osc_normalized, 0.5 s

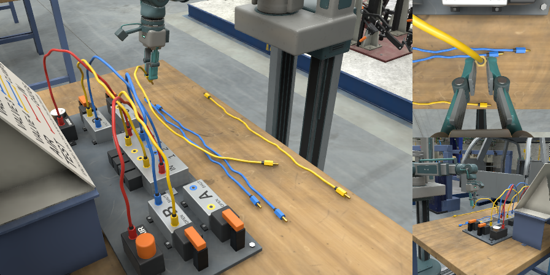R 625 122 145, 15 0 -99, 4 -100 0, 13. Camera 1053 1131 633, -43 -71 -55, -85 53 -3

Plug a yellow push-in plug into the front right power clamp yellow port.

[0.390, -0.068, -0.150, -0.103, -0.431, -0.612, 1.00]
